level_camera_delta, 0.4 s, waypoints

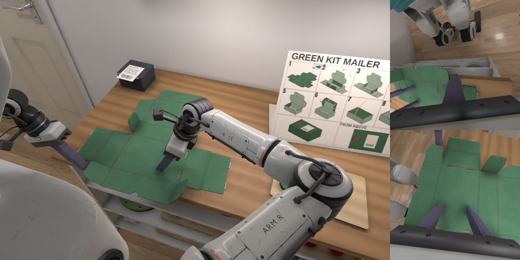R -101 628 439, -41 90 11, 26 0 96, 70. L -363 628 412, 40 91 -12, -87 42 25, 0. Base. Camera 647, 0 75 67, 100 0 0

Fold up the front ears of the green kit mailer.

R500512500500500499499 L529482494500500500501 B499500500
